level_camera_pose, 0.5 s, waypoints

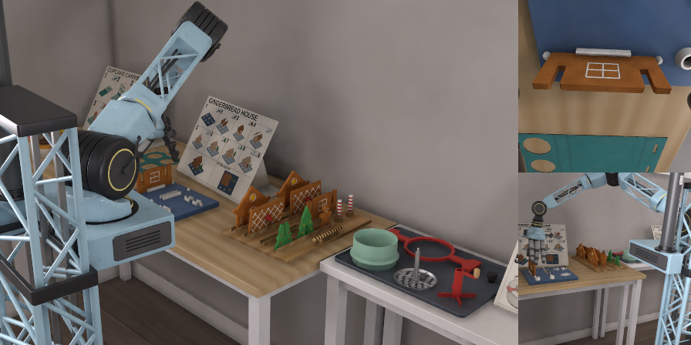R -351 792 2202, -10 99 10, -73 -1 -68, 152, tips 0 -92 176, 30 125 157, 0 91 178, -30 123 159. Camera 908, 0 35 94, 100 -1 0
R412698800490599510427499432152t500500500i500500500m500500500r500500500

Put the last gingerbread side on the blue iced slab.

R412694800490599509427499432152r500502498
